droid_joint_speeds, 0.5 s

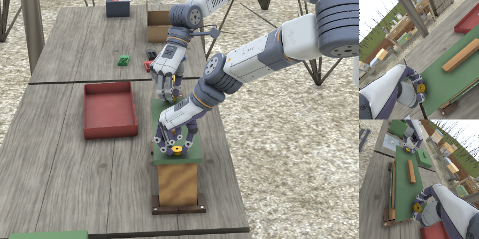R joints 100 44 -110 91 107 -41 -15, 608 -144 165, 0 0 -100, 57 82 0, 20, tips 16 29 124, 24 63 125, 6 64 125, -10 42 56, -22 42 51. L joints 121 31 -138 103 68 -38 78, 613 149 165, 1 -1 -100, -99 13 -1, 19, tips 13 -29 123, 24 -63 125, 7 -62 125, -10 -42 56, -22 -42 51. Torso joints 726. Base. Camera 680 1349 850, -5 -89 -45, -100 7 -1

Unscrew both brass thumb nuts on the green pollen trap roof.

[-0.34, -0.46, 0.48, -1.01, 0.63, -1.31, -2.17, 0.95, -0.003, -0.005, 0.003, 0.000, 0.002, -0.001, 0.000, 0.005, 0.002, 0.000, 0.000, 0.000, -0.001, 0.000, -0.002, -0.40, -0.29, 0.55, -0.36, 0.21, -1.41, 1.28, 0.96, 0.000, 0.000, 0.000, 0.000, 0.000, 0.000, 0.000, 0.000, 0.000, 0.000, 0.000, 0.000, 0.000, 0.000, 0.000, 0.002, 0.000, 0.000, 0.000]
